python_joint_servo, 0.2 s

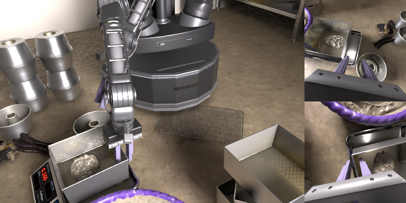R joints 18 71 -6 48 -24 58 -17, 618 -398 167, -7 -9 -99, 19 -98 8, 29. L joints -63 79 -10 72 27 14 134, 388 -422 259, 18 -54 -82, -98 -20 -8, 44. Torso joints 17. Camera 1202 -458 784, -79 24 -56, 33 94 -6
right.servo_j([0.307, 1.244, -0.101, 0.841, -0.410, 1.014, -0.305])
right.gripper.move(0.029)
left.servo_j([-1.097, 1.378, -0.169, 1.260, 0.479, 0.242, 2.346])
left.gripper.move(0.044)
torso.move(0.017)

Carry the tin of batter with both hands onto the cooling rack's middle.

right.servo_j([0.306, 1.237, -0.103, 0.852, -0.411, 1.004, -0.303])
right.gripper.move(0.000)
